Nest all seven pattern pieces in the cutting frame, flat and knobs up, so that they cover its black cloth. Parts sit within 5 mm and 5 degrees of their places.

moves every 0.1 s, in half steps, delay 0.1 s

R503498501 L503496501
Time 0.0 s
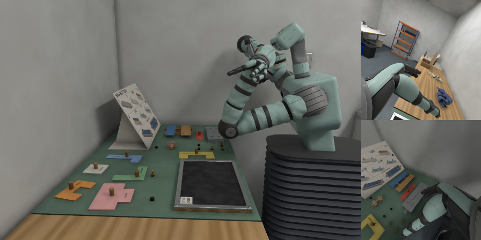C515 R573548549439569462480533592080t513490603i518589604m503590605e587489608 L541517434415532457454497589080t513510603i518411604m503411605e546572487

B503503502
B509510506
B518520511
B526530516
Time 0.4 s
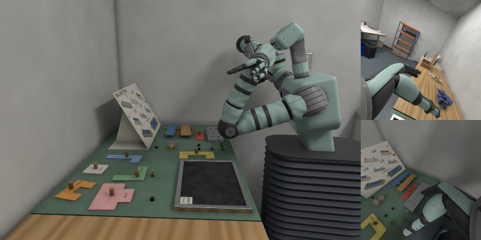C515 R569547545439569461478533592080t513490603i518589604m503590605e580489603 L540516430416531455452498588080t513510603i518411604m503411605e542572482

B533537520
B537542524
L503498497 B539545525
B540545525
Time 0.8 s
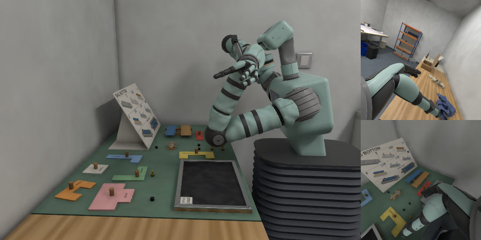C515 R547548523443570457472533590080t513490603i518589604m503590605e556489583 L526517406420532450446498584080t513510603i518411604m503411605e526572459

B538543524
B533538521
B527531517
B519522512
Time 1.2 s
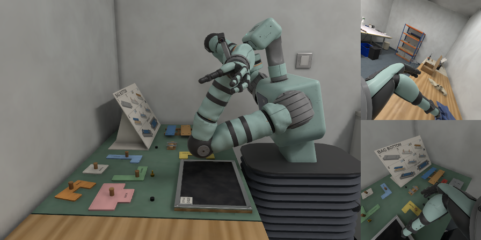C515 R530548502446570454467533588080t513490603i518589604m503590605e535489563 L516518383423532445441497581080t513510603i518411604m503411605e513571438

B510511507
hold
hold
hold
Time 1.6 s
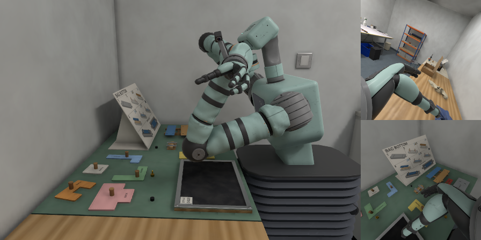C515 R528547500446569453465533588080t513490603i518589604m503590605e532489560 L516516381424531444440497580080t513510603i518411604m503411605e511571434

hold
hold
hold
hold
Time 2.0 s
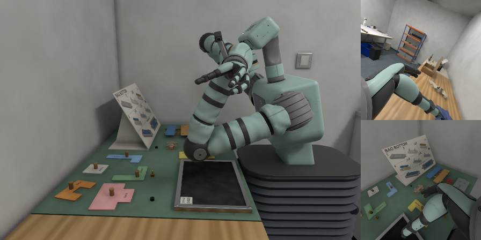C515 R527548499446570453465533588080t513490603i518589604m503590605e532489560 L515517380424532444440497580080t513510603i518411604m503411605e511572434

hold
hold
Li501500500
Lm501500500
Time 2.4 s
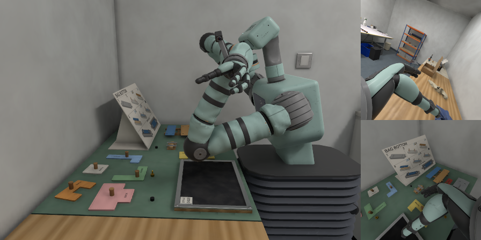C515 R528548499446570453465533588080t513490603i518589604m503590605e532489560 L516517380424532444440497580080t513510603i518411604m503411605e511572434

Li502500500m502500500
hold
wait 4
L500494500498502501500
L490478501489506497500
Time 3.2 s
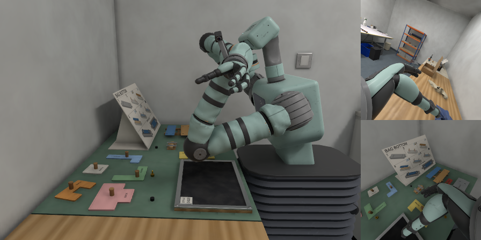C515 R528548499446570453465533588080t513490603i518589604m503590605e532489560 L515517380423532444440497580080t513510603i520411604m505411605e511572434

L472452503471512495500e505510465
L449428510453524490500e512512439
L424412525436534483500e518512419
L400408547422544475500e529510400
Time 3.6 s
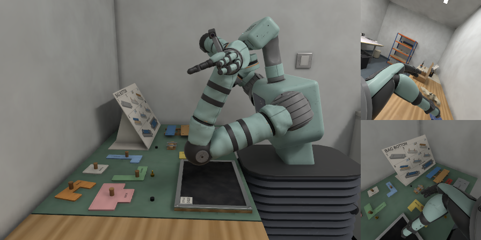C515 R528548499446569453465533588080t513490603i518589604m503590605e532489560 L506505382418522447452523584080t513510603i520411604m505411605e513572422

L379428573412554463500e541504386
L363468595410562449500e554498375
L357524605416566437500e566488372
L368582599426568427500e578474376
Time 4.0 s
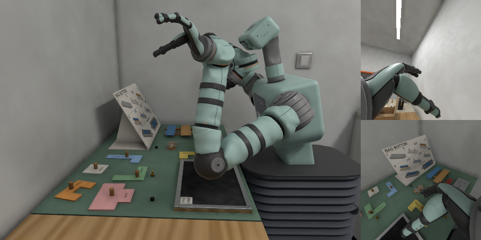C515 R528548499446570453465533588080t513490603i518589604m503590605e532489560 L477494400408524469501580559080t513510603i520411604m505411605e523570396

L395632578443566422500e585464384
L427660549461560418500e587452398
L462666521476550419500e580444417
L494650500489538428500e572440437
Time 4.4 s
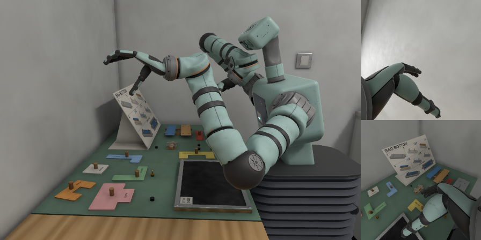C515 R528548499446570453465533588080t513490603i518589604m503590605e532489560 L456526414427567490566574512080t513510603i520411604m505411605e541561375

L510624486499526439500e561446453
L519592481505516452500e548452468
L520560485506510467500e532466481
L514528491505506482500e515482493
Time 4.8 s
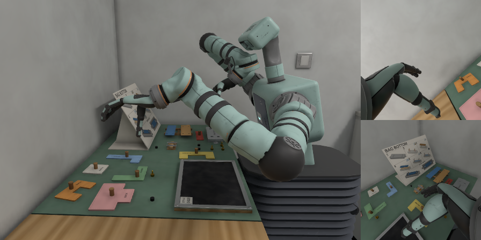C515 R528548499446570453465533588080t513490603i518589604m503590605e532489560 L459552412459591500591541498080t513510603i520411604m505411605e552550367

L506508498
L503498501499500498500
hold
L503496501
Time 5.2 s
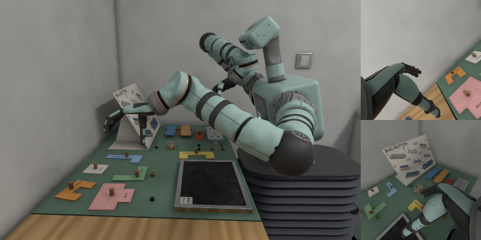C515 R528548499446570453465533588080t513490603i518589604m503590605e532489560 L460555411464593501593536496080t513510603i520411604m505411605e552550367

hold
hold
L505494503
hold
L503494503
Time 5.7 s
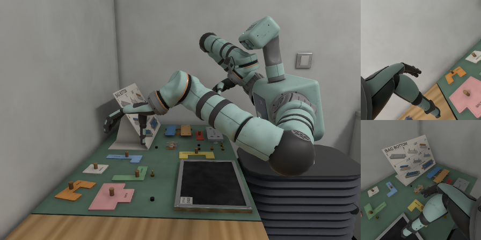C515 R528548499446570453465533588080t513490603i518589604m503590605e532489560 L460555411464593501593536496080t513510603i520411604m505411605e553549367

hold
hold
L483512512t500498501i500505501m500502500
L459530522t500493501i500510501m500508500
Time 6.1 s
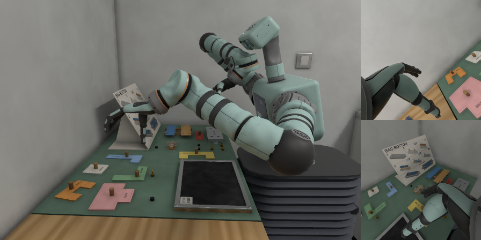C515 R528548499446570453465533588080t513490603i518589604m503590605e532489560 L460555411464593501593536496080t513510603i520411604m505411605e551551368

L440542530500500500500t500488501i500514501m500512500
L431550535t500488501i500512500m500512500
L428554538i500511500m500512500
L428554538t500494499i500511500m500512500
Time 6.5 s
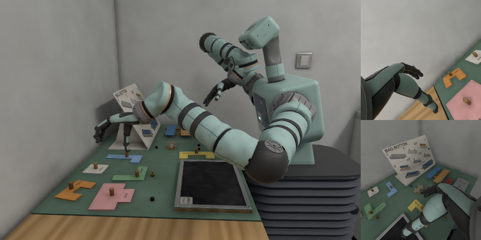C515 R528548499446570453465533588080t513490603i518589604m503590605e532489560 L446566418465594502594535496062t513499606i520426605m505423605e538561377

L428554538t500497498i500512500m500512500
L428554538t500493499i500510500m500512500
L426554537t500489500i500506500m500505500
L426554537t500488500i500503500m500505500
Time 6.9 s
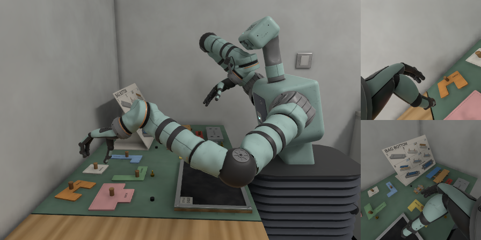C515 R528548499446570453465533588080t513490603i518589604m503590605e532489560 L429579426465594502594535496042t513492604i520439606m505437605e527568390

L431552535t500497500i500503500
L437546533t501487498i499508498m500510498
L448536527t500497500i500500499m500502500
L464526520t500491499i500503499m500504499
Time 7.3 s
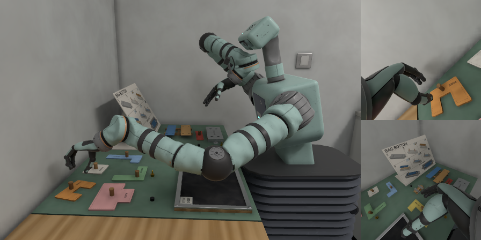C515 R528548499446570453465533588080t513490603i518589604m503590605e532489559 L414591433465594502594535496024t513481604i519445605m505443605e518570405

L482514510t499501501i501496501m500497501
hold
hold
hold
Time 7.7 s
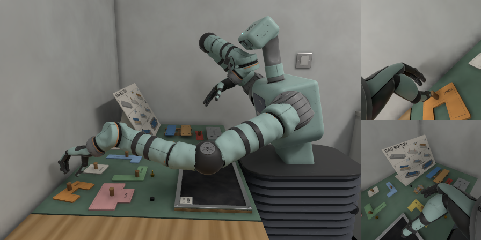C515 R528548499446570453465533588080t513490603i518589604m503590605e532489559 L410594435464593501593536496025t513480605i520442605m505442605e517569408

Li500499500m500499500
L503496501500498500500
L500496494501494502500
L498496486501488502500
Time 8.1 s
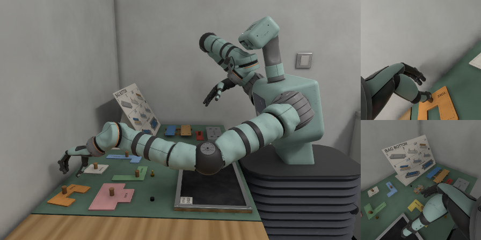C515 R528548499446570453465533588080t513490603i518589604m503590605e532489559 L410594435464593501593536498027t513480605i520441605m505441605e517570408

L496496482501482502500
L496496480499480503500
L496496480499482503500
L497496484499484503500
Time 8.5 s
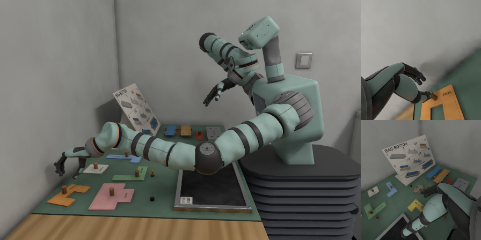C515 R528548499446570453465533588080t513490603i518589604m503590605e532489559 L408594430463593497592537510027t513480605i520441605m505441605e516570410

hold
L502494499
hold
hold
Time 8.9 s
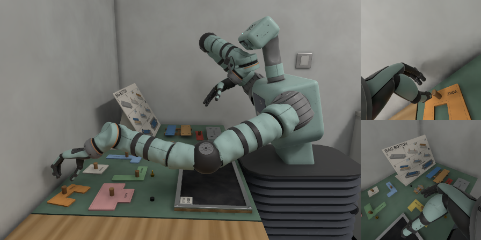C515 R528548499446570453465533588080t513490603i518589604m503590605e532489559 L407594428463593494591538514027t513480605i520441605m505441605e516570410

L500514500500498500500
L496530499
L496534499
L498532501
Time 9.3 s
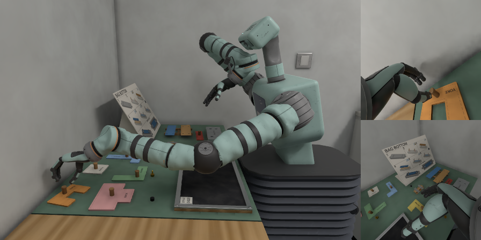C515 R528548499446570453465533588080t513490603i518589604m503590605e532489559 L406598428463593494591538515027t513480605i520441605m505441605e516571412

L501524502
L503516501
L503506501
hold
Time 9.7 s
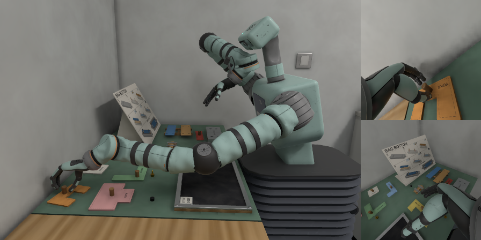C515 R528548499446570453465533588080t513490603i518589604m503590605e532489559 L406604428463593494591538515027t513480605i520441605m505441605e516572414

L503498501
Lt500496500i500503500m500503500
Lt500494500i500505500m500505500
Lt500494500m500505500
Lt500494500i500505500m500505500
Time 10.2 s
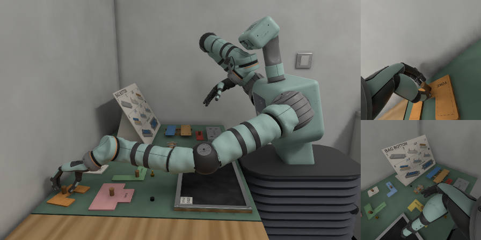C515 R528548499446570453465533588080t513490603i518589604m503590605e532489560 L406604428463593494591538515020t513476605i520444605m505444605e515572414

Lt500494500i500505500m500505500
Lt500495500i500505500m500505500
Lt500499500i500501500m500505500
Lt500496499i499502499m500501499
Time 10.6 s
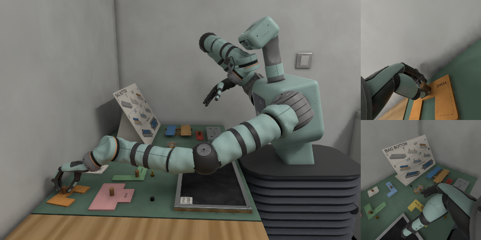C515 R528548499446570453465533588080t513490603i518589604m503590605e532489559 L406604428463593494591538515011t513472605i521448606m505449606e516572414

Lt501492497i499504498m500502498
Lt501488496i499506498m500503498
L504492501t501487496i499506498m500505498
L503480501499500498500t501490496i499506498
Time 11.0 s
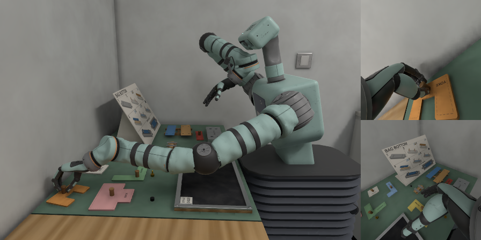C515 R528548499446570453465533588080t513490603i518589604m503590605e532489559 L406604428463593494591538515008t513470604i520448605m505450605e516572414

L503468501t501490497
L503454501501500496500t501491497
L503450503
L505466503501500496500
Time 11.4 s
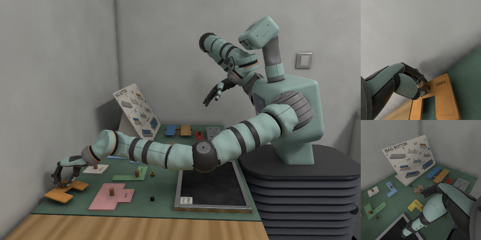C515 R528548499446570453465533588080t513490603i518589604m503590605e532489559 L406597428465594494592535515007t513469604i520449605m506451605e514569414

L504484501
hold
hold
L503482501
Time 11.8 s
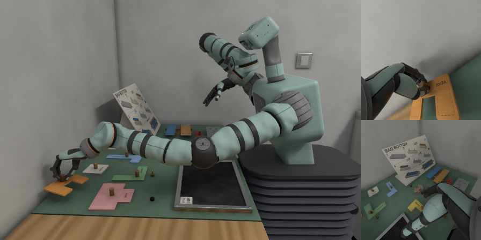C515 R528548499446570453465533588080t513490603i518589604m503590605e532489559 L406595428467594495593534516007t513469604i520449605m506451605e514568414

L503470501
L505466503
L505468503
L503478501
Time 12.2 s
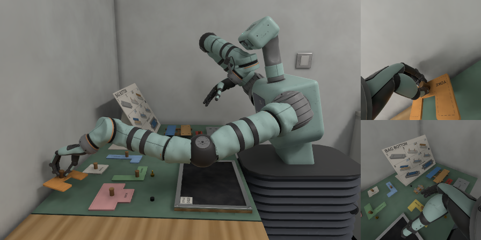C515 R528548499446570453465533588080t513490603i518589604m503590605e532489559 L406589428467594494593534516007t513469604i520449605m506451605e513566413

L503490501
hold
hold
B500496500
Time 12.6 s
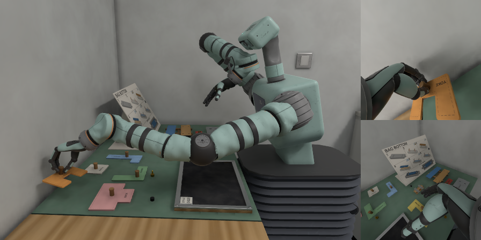C515 R528548499446570453465533588080t513490603i518589604m503590605e532489559 L406588428467594495593534515007t513469604i520449605m506451605e513565413

B500483500
B500469500
B500460501
B500460500
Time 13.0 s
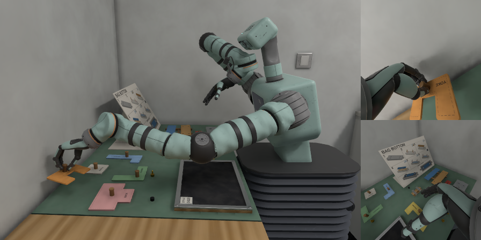C515 R528548511446570453465533588080t513490603i518589604m503590605e532489572 L406588439467594495593534516007t513469604i520449605m506451605e514565425

B500469500
B500485500
hold
L503502482503500501500
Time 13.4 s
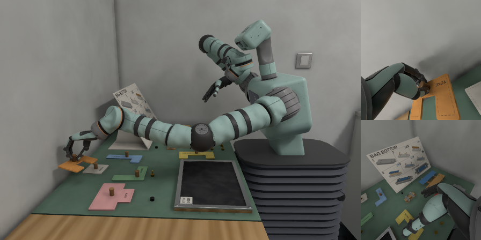C515 R529548520446569452465533588080t513490603i518589604m503590605e533489579 L407588448467594494593534515007t513469604i520449605m506451605e514565433

hold
hold
hold
hold
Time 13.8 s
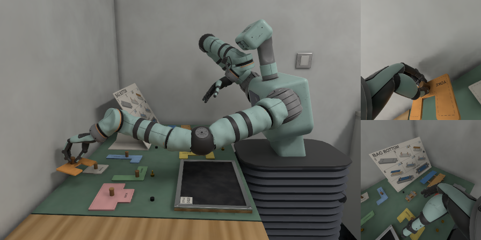C515 R529548519446569453465533588080t513490603i518589604m503590605e533489580 L407588448466594494593534515007t513469604i520449605m506451605e514566433

hold
hold
hold
L533494510500510500500
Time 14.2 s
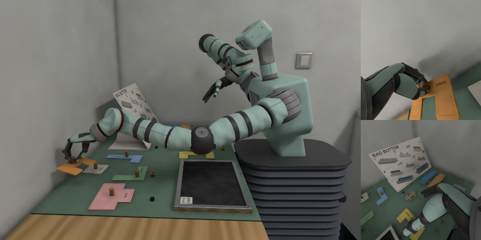C515 R529548519446570453465533588080t513490603i518589604m503590605e533489579 L407588447466594495593534516007t513469604i520449605m506451605e514566433

L565494519499522498500
L587496522499530496500
L599496527501534496500
L606498529501536496500
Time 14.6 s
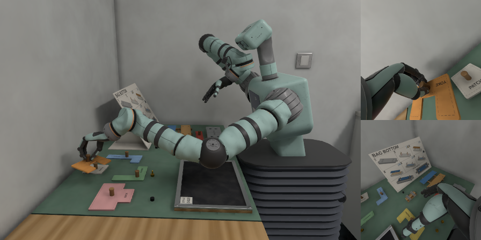C515 R529548519446570453465533588080t513490603i518589604m503590605e533489579 L424588452467594501594533496007t513469604i520449605m506451605e524574418

L606498529499538496500
L605498531498538494500e552498439
L605496531500538494500
L606496529500538494500
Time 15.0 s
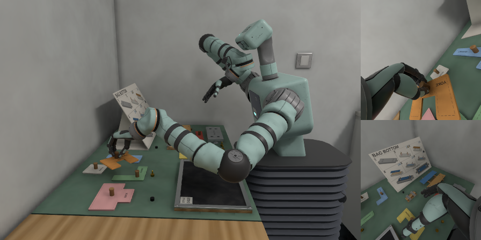C515 R529548519446570453465533588080t513490603i518589604m503590605e533489580 L447588459470595508590531470007t513469604i520449605m506451605e537575404

L607496531498538494500
L605498531499538496500
L605498531499538496500
L605496531498536494500
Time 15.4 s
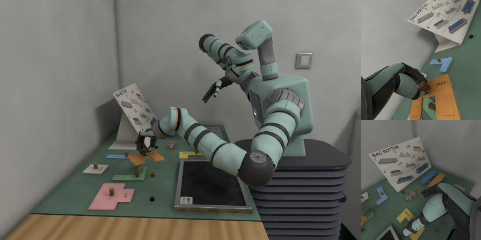C515 R529548519446570453465533588080t513490603i518589604m503590605e533489580 L470588465475596514579529445007t512469604i520449605m506451605e548572394

L607496531498538494500e539484473
L607498531497538497500
L605498531497538497500
L605496531499538496500
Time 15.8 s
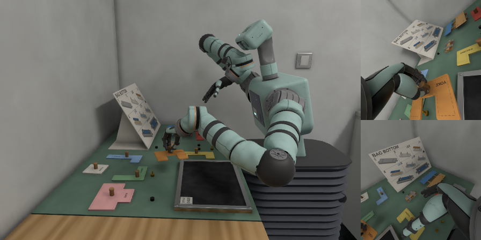C515 R529548519446570453465533588080t513490603i518589604m503590605e533489580 L493588472481597518561526425007t512469604i520449605m506451605e557567388

L602500530499536496500
L591518527497532497500e525506494
L577538523497528497500e523526501
L549546516499518496500
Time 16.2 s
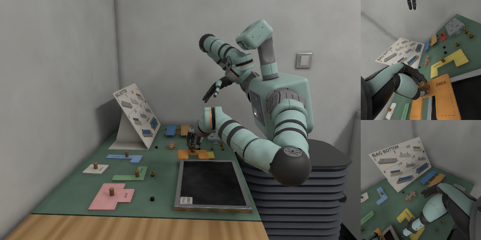C515 R529548519446570453465533588080t513490603i518589604m503590605e533489580 L513592477487597520542523412007t512469604i520449605m506451605e564568386

L521542508499508498500
L508524504
hold
hold
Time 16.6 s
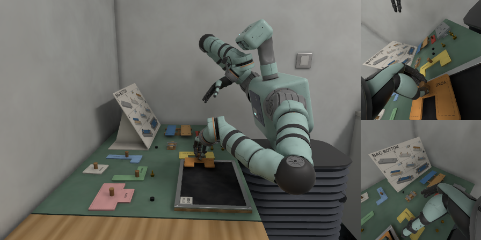C515 R529548519446570453465533588080t513490603i518589604m503590605e533489580 L515599478488597520539523411007t512469604i520449605m506451605e566572387

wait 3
L501498502
hold
L501496502
hold
hold
L502504499
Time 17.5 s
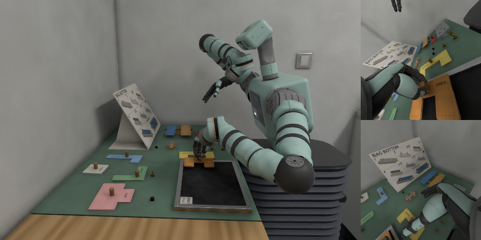C515 R529548519446570453465533588080t513490603i518589604m503590605e533489580 L515599478488597520539523411007t512469604i520449605m506451605e566572387

L502512499499500498500
L503510501
L501506502
L501506502
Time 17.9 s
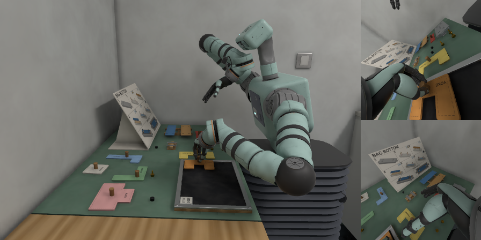C515 R529548519446570453465533588080t513490603i518589604m503590605e533489580 L515601478489597520539522411007t512469604i520449605m506451605e566573387

L503504501
L500502506
L495500510t502493498i499504499
L496498508t501498500i500501500m500501500
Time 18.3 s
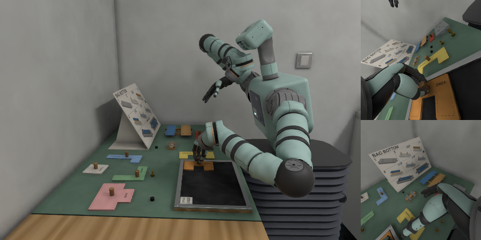C515 R529548519446570453465533588080t513490603i518589604m503590605e533489580 L514602479489597520539522411007t513469604i520449605m506451605e566575388

Lt500501500i500499500m500499500
Lt499501500i500499500m500498500
Lt500502500i500498500m500497500
Lt500502500i500497500m500497500
Lt500507500i500494500m500494500
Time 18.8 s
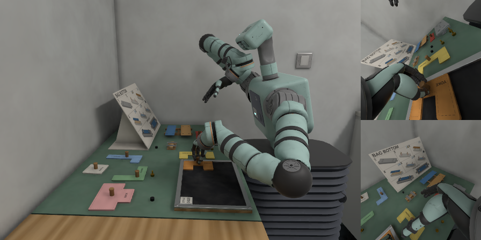C515 R529548519446570453465533588080t513490603i518589604m503590605e533489580 L514603479489597520539522411012t513472605i521447605m506448605e565575388

Lt500508500i500493500m500493500
Li500496500
Lt500506500
Lt500505500i499500500
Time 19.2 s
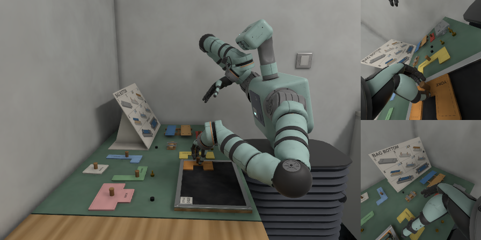C515 R529548519446570453465533588080t513490603i518589604m503590605e533489580 L514602479489597520539522411024t512478604i521441605m506442605e565575388

Lt500505500
hold
Lt500502500
Lt500499500
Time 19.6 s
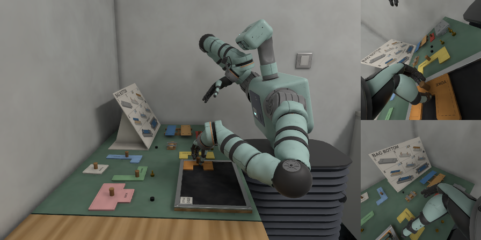C515 R529548519446570453465533588080t513490603i518589604m503590605e533489580 L514603479489597520539522411028t512482604i520441605m506441605e565575388

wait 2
L498472501
L491446499502498499500
L475434493505498503500e478470497
L457432491508498504500
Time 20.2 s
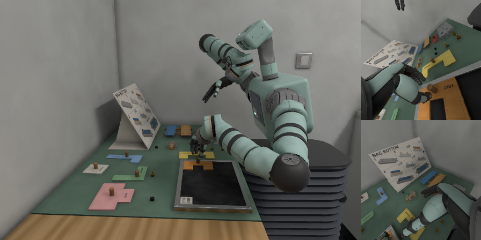C515 R529548519446570453465533588080t513490603i518589604m503590605e533489580 L511593478489597521540524411027t512481604i520441605m506441605e562570387

L443444487511496503500
L436458483512494505500
L445470486510496505500
L459478490508498504500
